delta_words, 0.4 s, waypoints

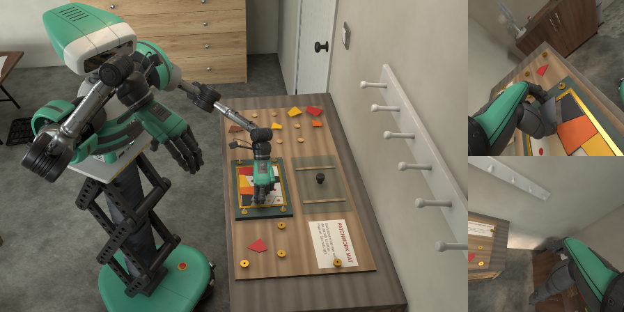R -151 680 783, 0 100 0, 88 0 -47, 96, tips 15 -12 123, 21 106 124, 4 106 125, -13 107 122, -28 104 102. L 45 1253 1207, -1 100 1, -2 -1 100, 48, tips 15 -15 125, 24 -78 126, 6 -78 126, -10 -40 64, -22 -39 58. Base. Camera 1319, -2 66 75, 100 4 0

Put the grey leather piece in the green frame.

R away 1 L down 9 tipaway 0 close 15t500497500i500501500m500501500r500500500l500500500 B500500500
